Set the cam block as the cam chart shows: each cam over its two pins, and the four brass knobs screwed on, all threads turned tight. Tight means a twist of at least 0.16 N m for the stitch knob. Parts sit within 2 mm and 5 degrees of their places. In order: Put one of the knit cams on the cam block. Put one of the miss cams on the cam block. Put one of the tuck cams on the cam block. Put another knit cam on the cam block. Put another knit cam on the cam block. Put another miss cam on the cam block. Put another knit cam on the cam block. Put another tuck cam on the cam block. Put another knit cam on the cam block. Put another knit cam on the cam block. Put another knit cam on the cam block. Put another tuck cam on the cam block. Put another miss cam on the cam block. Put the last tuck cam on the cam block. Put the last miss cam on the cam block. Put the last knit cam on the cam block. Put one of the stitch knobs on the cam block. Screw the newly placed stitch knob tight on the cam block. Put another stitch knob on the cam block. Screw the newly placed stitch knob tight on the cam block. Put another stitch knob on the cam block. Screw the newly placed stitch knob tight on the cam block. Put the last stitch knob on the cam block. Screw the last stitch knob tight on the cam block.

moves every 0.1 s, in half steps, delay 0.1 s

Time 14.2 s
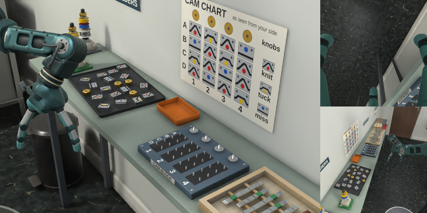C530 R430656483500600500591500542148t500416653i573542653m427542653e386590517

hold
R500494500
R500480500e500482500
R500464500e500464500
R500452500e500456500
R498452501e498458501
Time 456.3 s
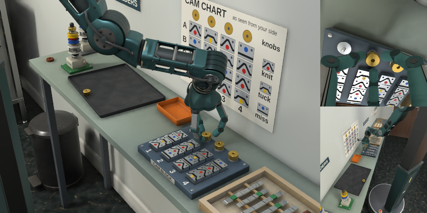C530 R532668504514599500569491428034t500474653i522513653m478513653e472588496

R501498502484386499500
R501500502484386499500
R501500502485386501500
R500498500485386501500
R500498500484386499500
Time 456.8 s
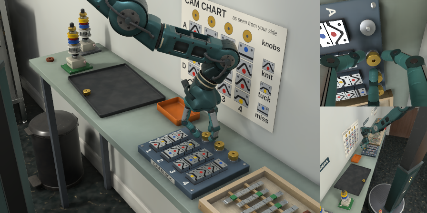C530 R532668504514599501596486526035t500474652i522513653m478513653e481581503

R498500501482386500500
R498500501482386500500
R498500501485386501500
R500500500486386502500
R500500500485386505500
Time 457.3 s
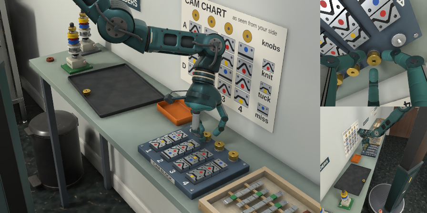C530 R532668504512599501534494594035t500474652i522513653m478513653e469590508

R500502500486386507500
R500504500488386508500
R500506500491386509500
R499506498494390510500
R501504497496428506500
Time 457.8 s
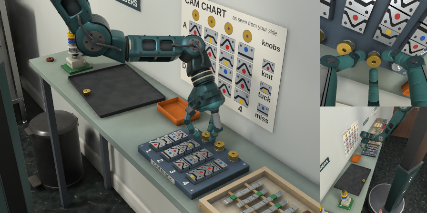C530 R532669504502600500430502571035t500474652i522513653m478513653e455597506

R501502497498472501500
hold
hold
R499500503502504499500t500502500i498499500m502499500
R497500504502510499500t500508500i493496500m507496500
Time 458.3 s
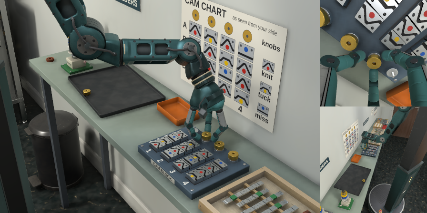C530 R532669504503600500427502568034t500475652i522513653m478513653e454598505

R498500501501520497500t500507500i495497500m505497500
R500500500501532497500t500505498i493496497m507496497
R498500501503554496500t500509495i488493493m512493493
R498500501505578496500t500512494i484491491m516491491
R500498500507600492500t500510496i489494494m512493494
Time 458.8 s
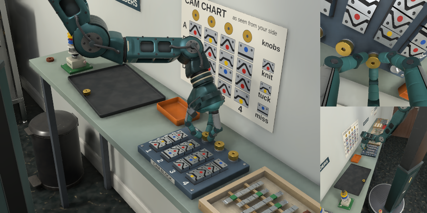C530 R532670505507600501469501595020t500481651i515509651m484509651e458596507

R498498501509614491500i489493495m513493494
R498498501512618492500t500511495i487492493m515491492
R499498498514620493500t500512494i485491492m517490491
R499498498516620497500t500513494i484491491m518489490
R500498500515618499500
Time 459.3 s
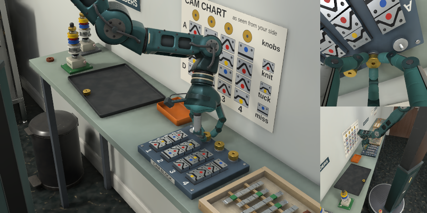C530 R531670505514599501570490571020t500482651i515509651m484509652e474587508

R499498498516618501500m518489489
R499498498516618501500
R499498498518620500500
R499498498518620500500
R499500498517618499500
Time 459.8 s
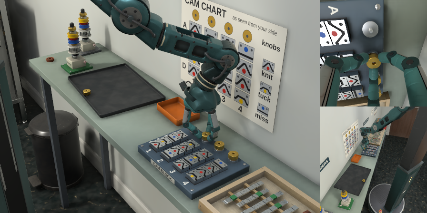C530 R532670505513599500594487469020t500482651i516509652m484509652e482580500

R499500498517618499500
R499498498516620501500
R499500498515620504500
R500500500513620505500t500512495i482490490m516490491
R500498500512620506500
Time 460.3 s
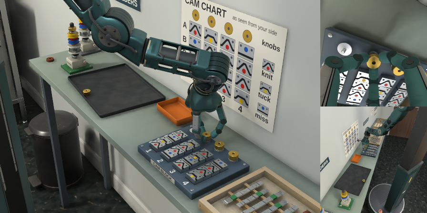C530 R532670505509600500525497403020t500482651i516509652m485509651e468590495

R499500498510620506500
R500500500507620505500
R500500500504618505500
R498500501503616505500
R498500501502606504500
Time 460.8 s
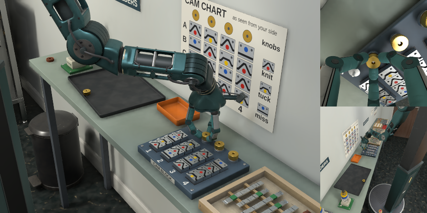C530 R532670504501600500426501433020t500481652i516509652m485509651e454598497

R498500501498596501500
R500498500497580499500
R500498500499544498500
R500498500499514498500
hold
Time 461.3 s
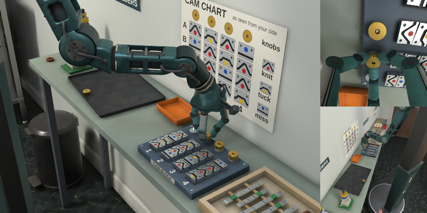C530 R532670504499600501402499482020t500481652i515509652m484509651e450599500

hold
R500498500497496499500t500508496i489493494m511493494
R498496501497488499500t500502499i497498499m503498499
R498494501499470498500t500499500i501500500m499500500
R500494500499452498500t500499500i501501500m499501500
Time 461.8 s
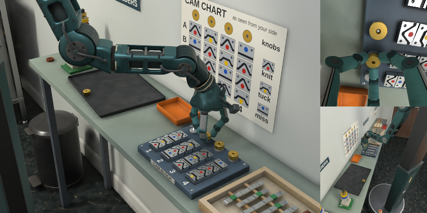C530 R532669505500600500405500467023t500479652i517510653m483510652e450599500

R499494498499428498500t500499500i501501500m498501500
R499496498500412496500t500498500i501501500m498501500
R499496498499398494500t500497499i503502499m497502499
R500498500496390491500t500497499i502501499m497501500
R502500499495384489500t500498500i502501500
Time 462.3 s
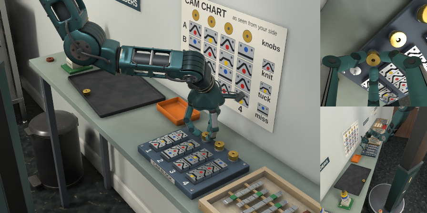C530 R531668504505600499456501410030t500476652i520511652m480511651e457597496

R502500499493384490500i502501501m498501501
R500500500491384491500
R500500500488384493500i502501500
R500500500487384495500t500499500m499501500
R500498500485382496500
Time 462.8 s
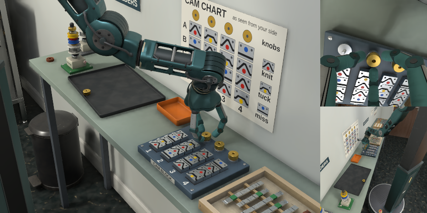C530 R531669504513599500557492418033t500475652i522513652m479512652e472588495

R501498502484384499500
R501498502484384499500
R501498502484384499500
R498500501483386501500
R498500501482384500500
